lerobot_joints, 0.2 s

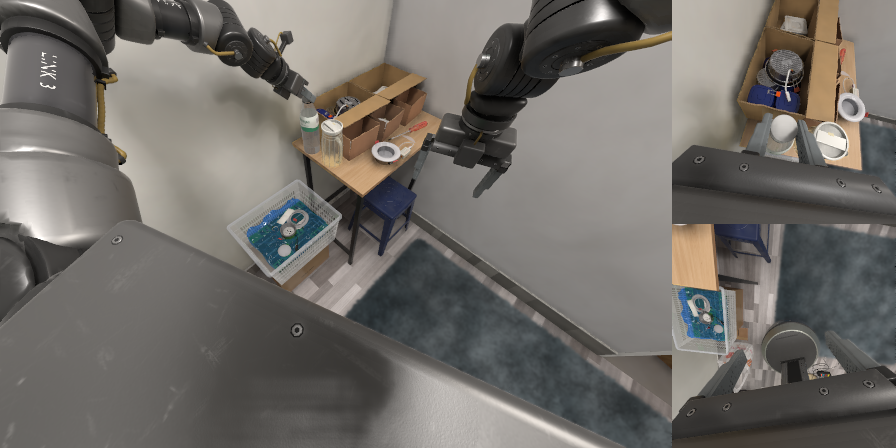R joints 140 -4 -139 104 -29 38 -163, 483 -44 261, 0 -1 -100, -1 -100 1, 110. L joints -62 137 36 81 -16 8 117, 731 406 209, 65 -25 -72, -35 -94 0, 33. Torso joints 642. Camera 107 38 594, 49 21 -85, 40 -92 1
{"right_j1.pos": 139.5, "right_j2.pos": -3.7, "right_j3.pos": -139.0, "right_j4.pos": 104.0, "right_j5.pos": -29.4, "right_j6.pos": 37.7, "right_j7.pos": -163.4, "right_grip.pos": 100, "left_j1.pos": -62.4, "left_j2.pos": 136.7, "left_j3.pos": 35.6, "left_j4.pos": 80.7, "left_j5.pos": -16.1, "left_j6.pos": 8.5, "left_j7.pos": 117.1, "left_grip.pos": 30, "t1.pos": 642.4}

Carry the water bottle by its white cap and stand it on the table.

{"right_j1.pos": 139.5, "right_j2.pos": -3.7, "right_j3.pos": -139.0, "right_j4.pos": 104.0, "right_j5.pos": -29.4, "right_j6.pos": 37.7, "right_j7.pos": -163.4, "right_grip.pos": 100, "left_j1.pos": -62.4, "left_j2.pos": 136.7, "left_j3.pos": 35.6, "left_j4.pos": 80.7, "left_j5.pos": -16.2, "left_j6.pos": 8.5, "left_j7.pos": 117.1, "left_grip.pos": 23, "t1.pos": 642.4}
